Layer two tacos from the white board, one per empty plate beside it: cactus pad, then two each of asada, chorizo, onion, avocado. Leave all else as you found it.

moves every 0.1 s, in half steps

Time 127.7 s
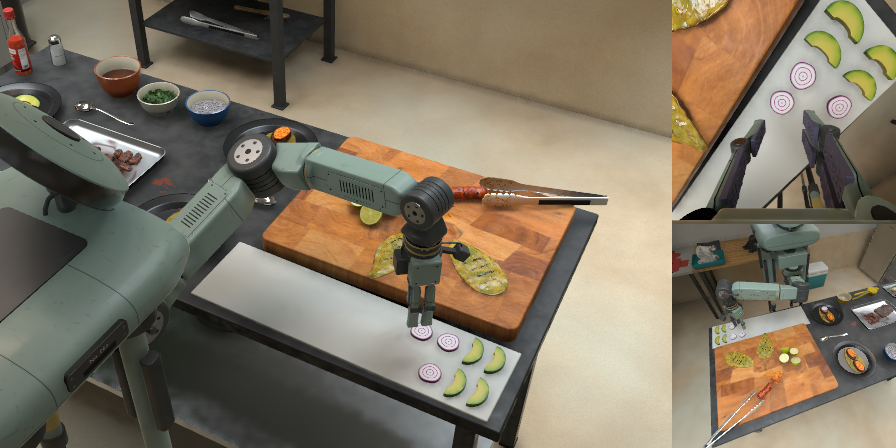C541 R539783522500600500515500401048e466740572

hold
R506512502500502500503
R512526505
R516540505500504500500
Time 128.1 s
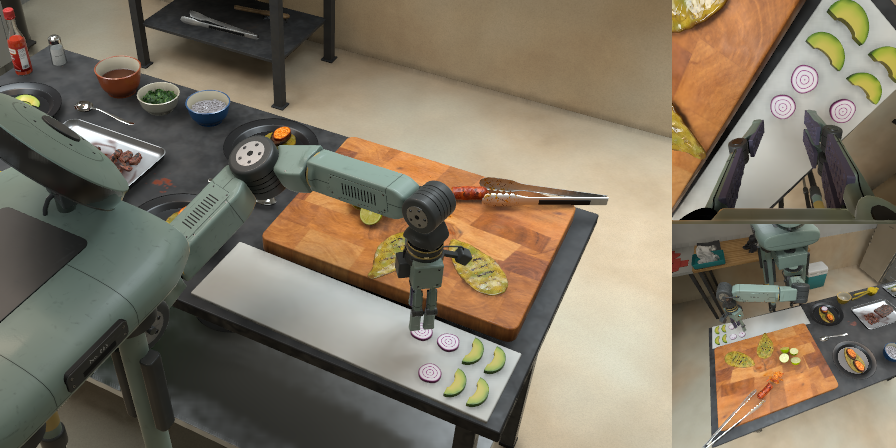C541 R540786523500600500514500401051e466742572

R515544504
R510546503500504500500
R509542502
R504534501
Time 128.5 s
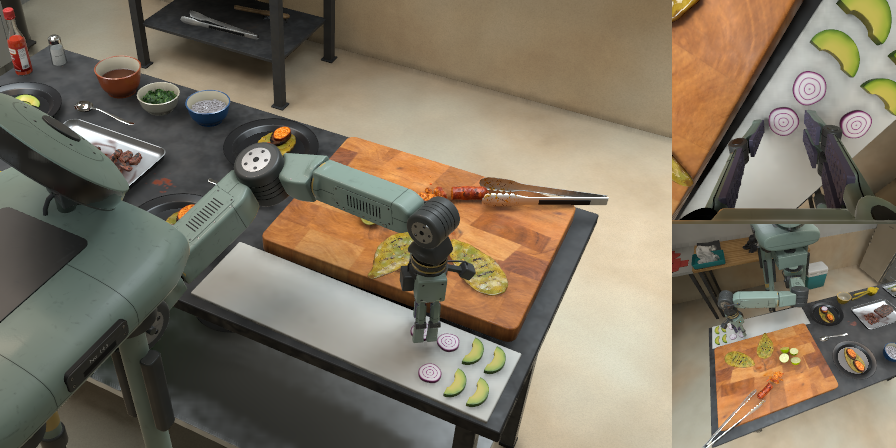C541 R543795523500600500511500401051e468746573

R500526500
hold
R500502500
R500500500
hold
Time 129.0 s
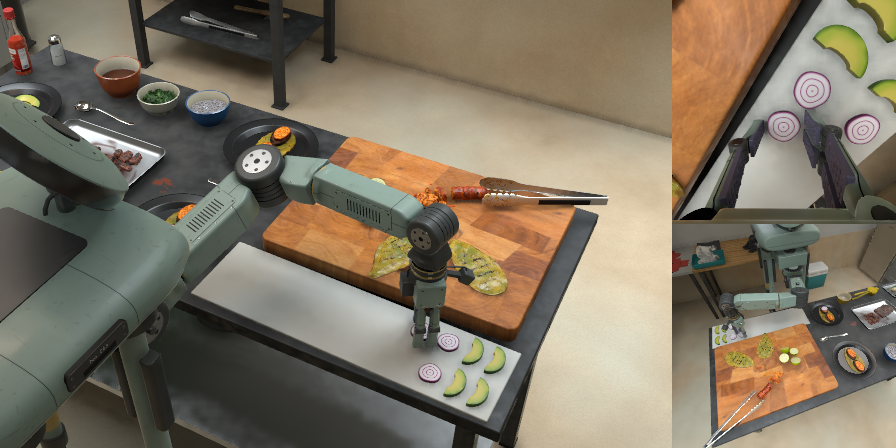C541 R543798523500600500511500401051e468748573

R500500500500500500482
R500500500
hold
hold
